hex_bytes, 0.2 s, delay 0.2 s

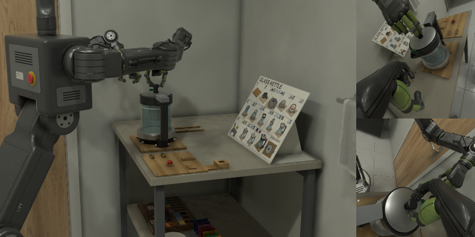R -90 374 2111, -2 100 0, -94 -2 35, 31, tips 15 24 124, 24 69 125, 6 70 125, -10 40 66, -22 39 60. L -217 402 2265, -2 100 0, -91 -2 42, 20, tips 17 -23 106, 17 -72 107, 6 -44 74, -10 -40 66, -21 -39 60. Base. Camera 623, 0 24 97, 100 0 0

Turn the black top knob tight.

8067FB7FD800800800E778128657DB7EF7D77EA7FA7ED7E98008008008058007F38057F87FC800800800C99800800800800800800800800800800800800800800800800800800
